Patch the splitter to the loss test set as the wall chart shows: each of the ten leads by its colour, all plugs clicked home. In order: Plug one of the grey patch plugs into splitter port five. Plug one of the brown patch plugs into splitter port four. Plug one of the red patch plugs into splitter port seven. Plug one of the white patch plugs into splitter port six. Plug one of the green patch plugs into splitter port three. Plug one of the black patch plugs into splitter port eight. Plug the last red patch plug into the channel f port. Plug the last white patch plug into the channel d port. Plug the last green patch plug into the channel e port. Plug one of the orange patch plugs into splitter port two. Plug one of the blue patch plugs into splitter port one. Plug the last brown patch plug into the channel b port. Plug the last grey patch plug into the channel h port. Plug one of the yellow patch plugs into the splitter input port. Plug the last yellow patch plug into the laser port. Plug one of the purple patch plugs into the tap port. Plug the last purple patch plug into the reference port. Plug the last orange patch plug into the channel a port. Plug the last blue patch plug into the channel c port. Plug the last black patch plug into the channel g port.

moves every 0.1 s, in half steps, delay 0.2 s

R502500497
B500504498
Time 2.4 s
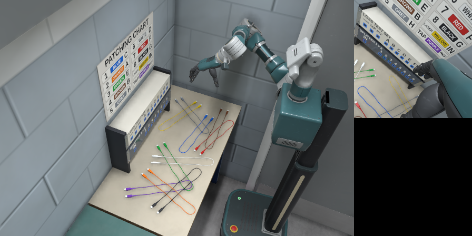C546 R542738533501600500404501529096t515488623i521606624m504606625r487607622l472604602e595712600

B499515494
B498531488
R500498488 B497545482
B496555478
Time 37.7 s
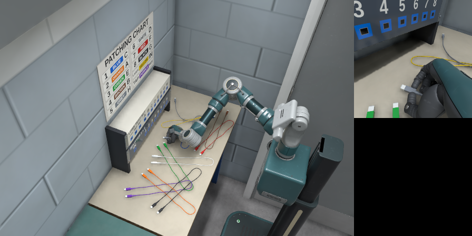C546 R502841536447585506498491600001t518534605i518557608m507543574r490540565l478539559e582767557

Rt500507497i502493496m500500497r500500497
Rt500506498m500500497l500500498
Rm500500497r500500497l500500498
Rt500504499i500495497m500500497l500500498
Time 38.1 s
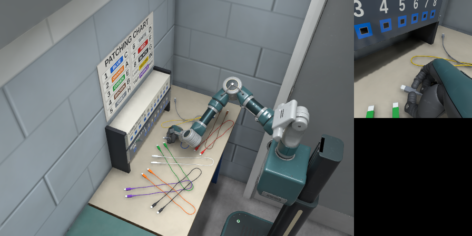C546 R502841536447585506498491600000t518536605i519556608m507543570r490540562l479540555e582767557

Rt500505498i500494497m500500497r500501497l500501498
R501496498t500508496i501491494
R501492498t501513494i503487492m500501498l500501499
R504478498t501511495i502488493r500501499l500501499
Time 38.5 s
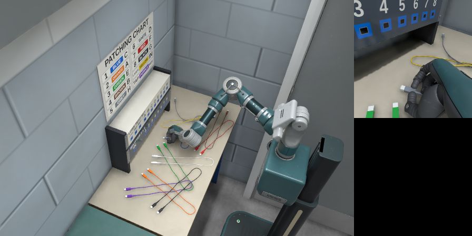C546 R502841536447585506498491600000t518536606i519557608m507543566r490540559l479540553e582767557

R508460495t501507497i502492495m500501498l500501499
R508438498502506501500t500505498i501493496r500501499l500501499
R509420505500518500500m500501499r499501499
R502412515499532502500
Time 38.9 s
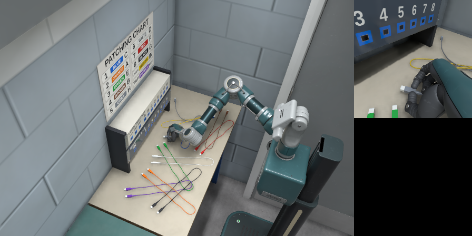C546 R503837536447585507498491600000t518536606i519556609m507544564r490542557l478541552e584765558

R498416522497542501500t501506497
R495428527498546499500t501508496i502492495
R488440532498542499500t501506497i502493495r500501499
R482466534500530500500t500505497i501494496
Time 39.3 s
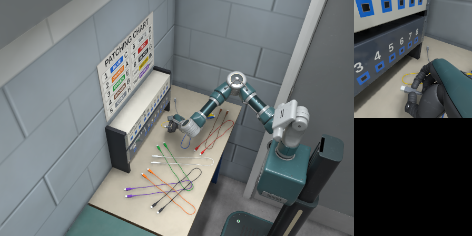C546 R503818541450584519523492597000t518536606i518556609m507545562r490542556l478542551e583756554

R480496530500516500500
R485512521
R493508508
hold
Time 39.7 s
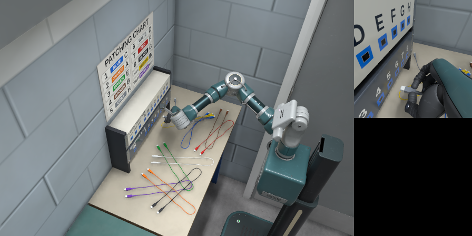C546 R500813547454585527540493591000t518535605i518556608m507545563r490543556l478542551e580756552

R502498497502500501500
hold
R496500500499502502500
R489502503498508503500
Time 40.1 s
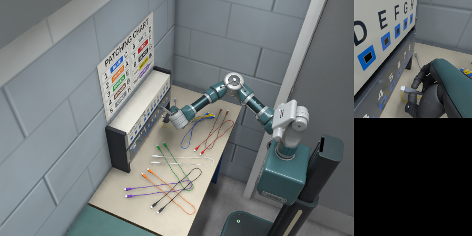C546 R499814549454585528541492591000t518535605i518556608m507545563r490543556l478542551e580756552

R486504503497510505500
R486502503498508503500
R489500503
hold
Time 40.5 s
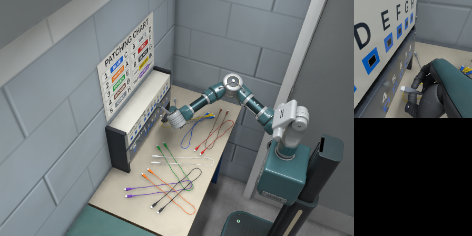C546 R497814550454584528545494589000t518535605i518556608m507545563r490543556l478542551e578758551

hold
hold
R500498500
R497496501
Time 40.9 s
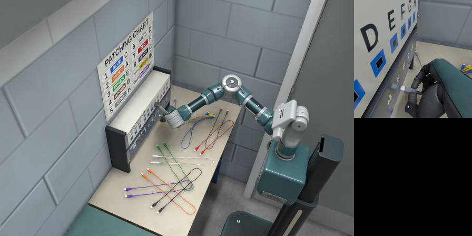C546 R496815550454584529546495589000t518535605i518556608m507545563r490543556l478542551e577758550

R497498501
R496498500
R496498500
R496498500
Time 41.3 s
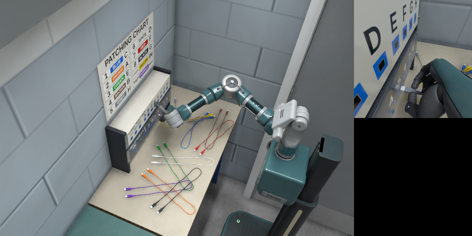C546 R495814551454584529546495589000t517535605i518556608m507545563r490543556l478542551e577758550

hold
Rt502506498i502493496
Rt502507497i502492495
Rt502509496i502490494
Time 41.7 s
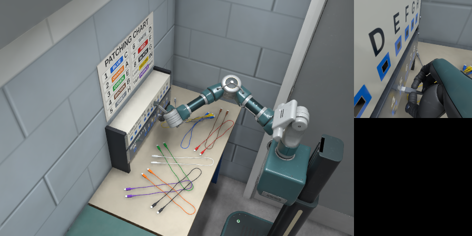C546 R494814551454584529546495589000t517536605i519557608m507545563r490543556l478542551e577758549

Rt502510495i502489493
Rt502514493i502486491
R497500498t503520489i502480486
R493498496500502500500t503520488
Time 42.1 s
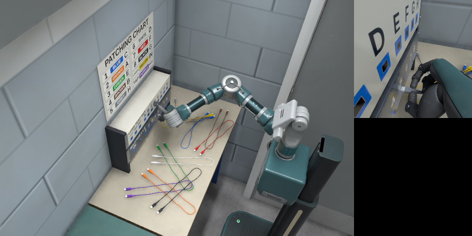C546 R494814551454584529546495589000t518536605i524556608m507545563r490543556l478542551e577758549

R495500497500504500500t504518489i502481486
R495500497500504500500t505520487i504479484
R495500497
R492500498500502500500
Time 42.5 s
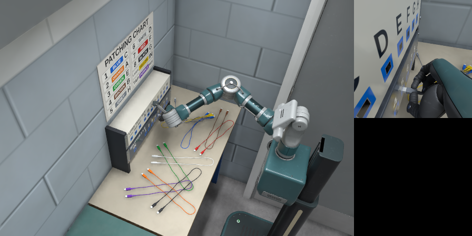C546 R494814551454584530548495588000t515537605i519557609m507545563r490543556l478542551e576758549

R492500498500502500500
R492500498500502500500
R491500499500502500500
R489500498
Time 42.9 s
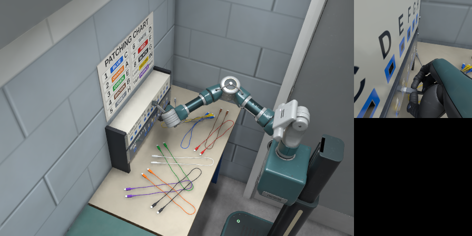C546 R493814552455584531550495587000t515537605i519557609m507545563r490543556l478542551e575759548

R489500498
R489500498
hold
hold
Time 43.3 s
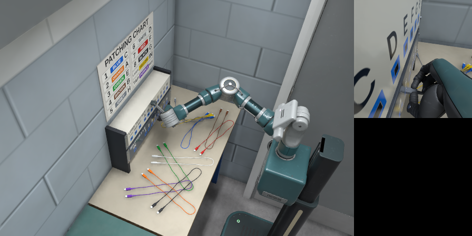C546 R492814552455584531551495586000t515537605i519557609m507545563r490543556l478542551e574759547

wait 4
R499498497
R502498497
R504498498
R505498496500500500500
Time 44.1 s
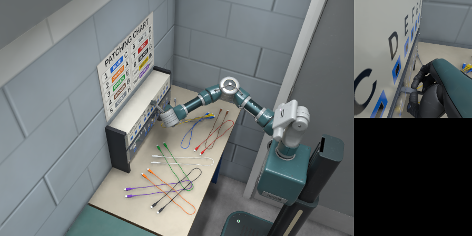C546 R492814552455584531550495586000t515537605i519557609m507545563r490543556l478542551e574759547

hold
Rt505517490i504482487
hold
Rt504514492i503485490
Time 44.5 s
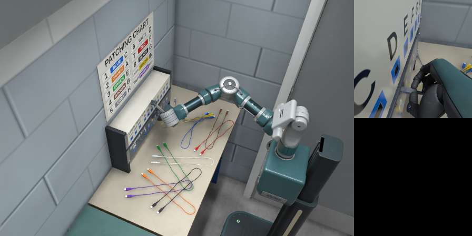C546 R492814552455584531550496586000t515537605i519557609m507545563r490543556l478542551e574759547

R502498497507500497500t501505497i502494497
R502498497511500493500t499500500i501500500
R500498496514500492500t499499500i500502500
R500498496510500495500t499498500i499503500
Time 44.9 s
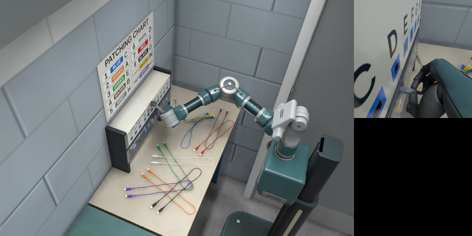C546 R492814552457584534550491586000t516536606i519557609m507545563r490543556l478542551e573759546

R501498498508500495500t500497500
R502496497507500497500t500496500i500504500
R512480491t501498500i500504499m500499503r500498502l500499502
R527464486500504500500t502499500i500502499m500498507r500499504e512472503
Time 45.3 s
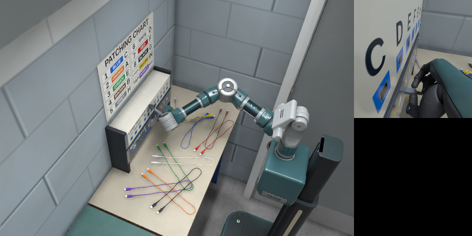C546 R492814552460583539550484585004t515534606i518560609m507545563r490543556l478542551e572759544

R554462495499516502500t502500501m500498507r500498507l501498506e520454502
R575474511499530502500m500499507l501499503e525446501
R588488525497540501500m500500505r500500504l501498504e526454504
R590498533497546501500r500500502l501499503e528470512
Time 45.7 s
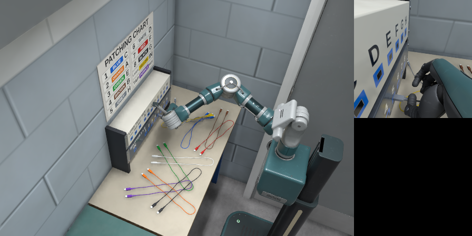C546 R503807552464582543559484579006t517532606i518562608m507543570r490541562l478540556e576750545

R592504537497548501500r500500502e527476514
R591506539497550501500r500500502l500500502e529482518
R593506540497550501500m500500501r500500502e531494526
R593510540497550501500r500499501e535506535
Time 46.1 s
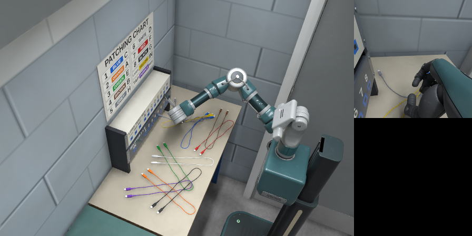C546 R522807560479583552582486556006t517532607i518562608m507543573r490541565l479539559e582743548

R591516539497550501500e537508536
R592520537497548501500e539506533
R592524537499548502500e543506533
R591528539499550502500e545512537
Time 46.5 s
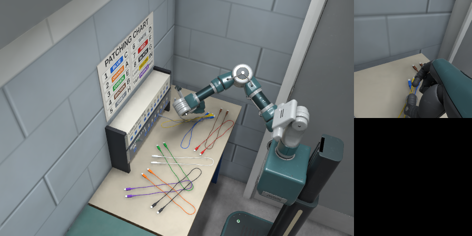C546 R543811569497584555596488524006t517532607i518562608m507543574r490540566l478539559e591744555

R591532539499550502500e547518538
R591534539499548502500
R591532539499548502500
R588534537499546502500
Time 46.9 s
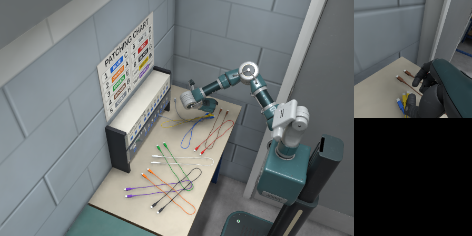C546 R560816576513584553599490492006t517532607i518562608m507543574r490540566l478539559e599746561

R572548532501538503500
R550558521502528501500
R527556509500514500500
R509542501
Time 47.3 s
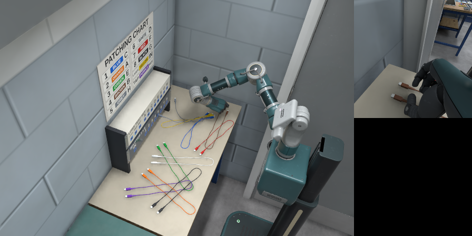C546 R579827584528584546592491461006t517532607i518562608m507543574r490540566l478539559e612754570

R501522498
R499506497500500500500
hold
hold
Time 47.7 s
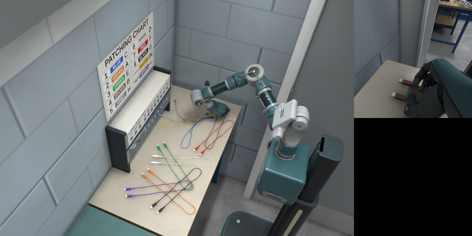C546 R580833585529584545591491459006t517532607i518562608m507543574r490540566l478539559e611757570

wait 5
R505512515500496500500
R507528530502492501500
R507538527
R503534514500496500500
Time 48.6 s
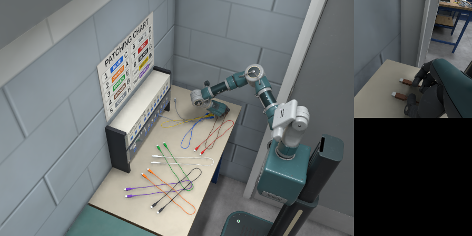C546 R580835587528585546592491461006t517532607i518562608m507543574r490540566l478539559e611758571

R501518503
Ri499500500
Rt500499500i499500500
R501502498
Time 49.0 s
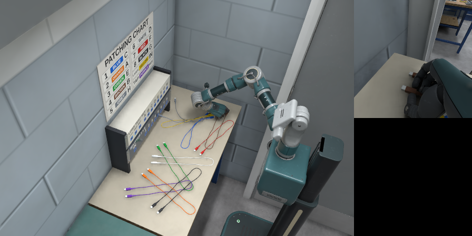C546 R580841590526585546593491463005t518533606i519562608m507543574r490540566l478539559e610760571

hold
Rt499501501i500498500
Rt499503501i501495500
Ri501495500
Rt499503501i501495500
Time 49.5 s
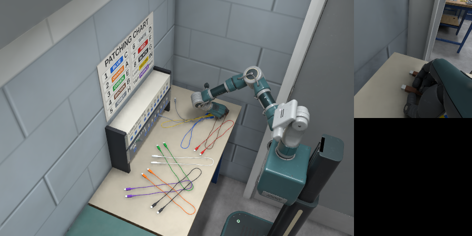C546 R580841590526585547593492464003t518534606i518560608m507543574r490540566l478539559e610760571

R504500498t499498500i500499499
Rt499501499i500497498m500500499r500500499l500500499
Rt500504497i501494496m500500497r500500497l501500497
Rt500506497i501493496
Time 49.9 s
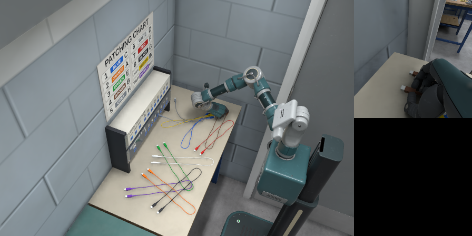C546 R580841590526585547593492464001t518534606i519557608m507543574r490540566l478539559e611760571

Ri501494497m500500497r500500497l501501497
Rt500507498i501493497m500500497r500500497l501501497
R501500498m500500497
Rm500500497r500500497l500500498
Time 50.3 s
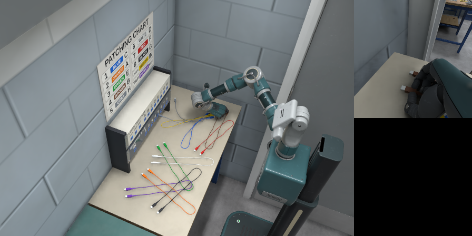C546 R580841590526585546593491463000t518535605i519556607m507543571r490540562l479539556e611761571

R501502498
Rt500507497m500500497r500501497l500500498
hold
Rm500500497l500501498
hold
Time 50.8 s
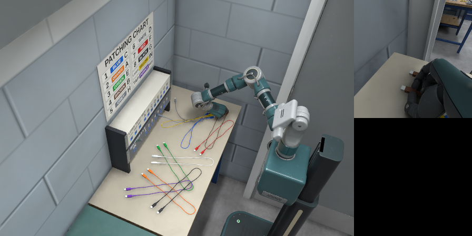C546 R580841590526585547593491464000t518535605i518556608m507543566r490541558l479540552e610761571

Rm500501498r500501499l500501499
hold
R501498498t500508496i502491495m500501499r500501499l500501500
R501496498t501513494i503488493r499502499
R501490498t501512494
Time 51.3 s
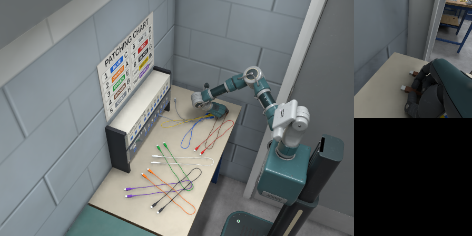C546 R580841590526585547593491464000t518535605i518556608m507544563r490541557l478541551e610761571

R502472497t501508497i502492496
R500454496t500505498i501494497
R488438488500494500500
R474430477500484500500
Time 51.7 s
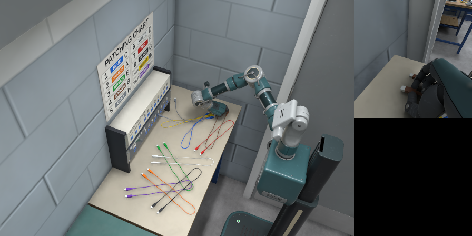C546 R580837590526585546593491464000t518536606i519556608m507545563r490543556l478542551e611759571

R451440461503472499500
R432458450503462499500
R420470442500456500500
R419470441500454500500e445472464
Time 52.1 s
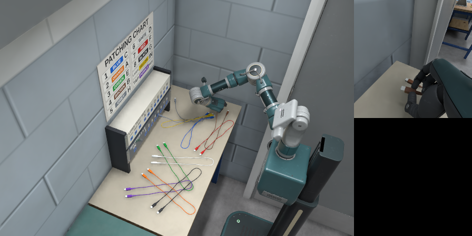C546 R570824583517584551598491482000t518536606i518556608m507545563r490543556l478542551e608752568

R421470441500454500500e447470461
R423470442500456500500
R423474442500456500500
R420476442500454500500
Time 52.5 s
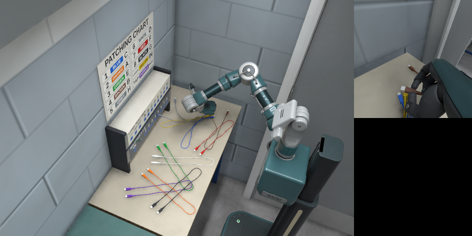C546 R554818573502585553599491511000t518536606i518556608m507545563r490543556l478542551e599747562

R420478442500454500500
R422482443500454500500
R422486443499454502500
R420488442501454503500t501506497i501493496
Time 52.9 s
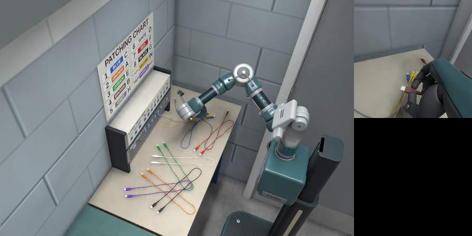C546 R534813560482585550588491547000t518536606i518556608m507545563r490543556l478542551e588743552

R420490442502454501500
R421490441500454500500t501508496i502492495
R422490443500456500500t501509495i502491494e472492465
R423490446499456502500t501511494i502490493
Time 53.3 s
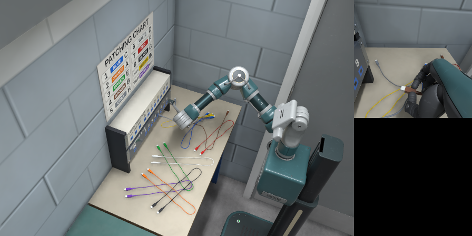C546 R518812549468585543570491570000t518536606i518556608m507545563r490543556l478542551e582742546

R425498457499460502500t501512494i502488493
R431506475499466502500t502513493i503487492
R448514497502480501500
R469518512502492501500t502514492i503486491
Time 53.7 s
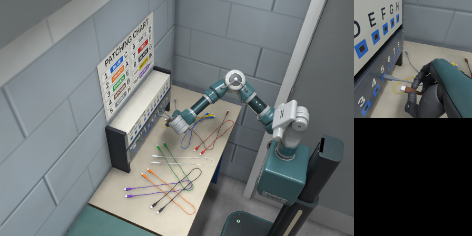C546 R500811538456585529544492590000t518536606i519556608m507545563r490543556l478542551e575742538

R488514512t501513493i502488492
Rt501509496i502491495m500501499l500500499
Rt500506497i500493496
R501498498
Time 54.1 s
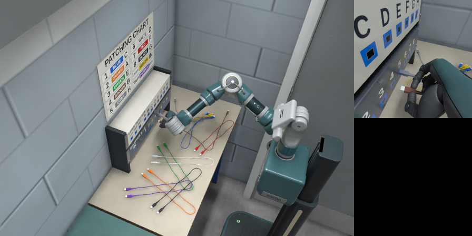C546 R495814540455585528540491591000t518536606i522556608m507545563r490543556l478542551e574744538

Rt501506497
Ri501494497
hold
R498500499497504501500
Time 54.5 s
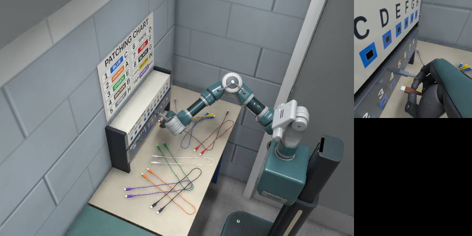C546 R495814541455585528540492591000t518535606i518556608m507546562r489543556l478542550e574744538

R492500502491512499500
R487500506489516498500
R484498507491514499500
R488498504496508500500e489520498
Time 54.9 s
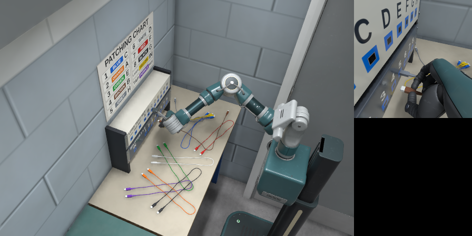C546 R494814541457586527547496588000t518536606i518556608m507546562r489543556l478542550e572746537

R496498500498504499500
hold
hold
hold
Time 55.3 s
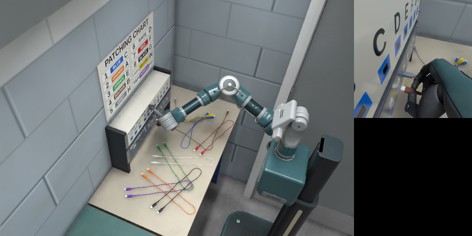C546 R492814542459587527550498586000t518536606i518556608m507546562r489543556l478542550e571748537

R499500497
R497498498
R494498499
R496498500
R496500500
